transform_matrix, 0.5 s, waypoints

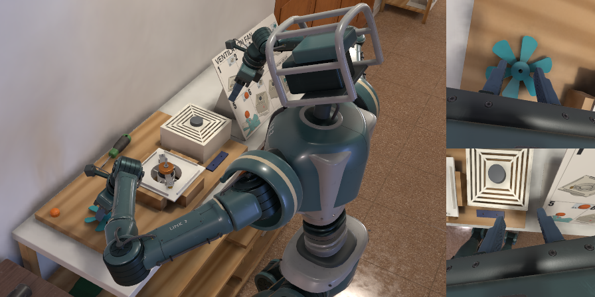R 412 -227 215, 33 13 -93, 36 -93 0, 52. L 481 284 55, 40 5 -91, 13 -99 0, 45. Base. Camera -382 1054 1220, 42 -65 -63, -81 -58 6
right matrix: 0.872 0.359 0.332 0.412 0.336 -0.933 0.126 -0.227 0.355 0.001 -0.935 0.215; gripper: 0.052
left matrix: 0.906 0.126 0.404 0.481 0.117 -0.992 0.047 0.284 0.406 0.004 -0.914 0.055; gripper: 0.045
base: 0.000 0.000 0.000

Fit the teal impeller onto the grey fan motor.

left matrix: 0.906 0.126 0.404 0.480 0.117 -0.992 0.047 0.284 0.407 0.005 -0.913 0.054; gripper: 0.042
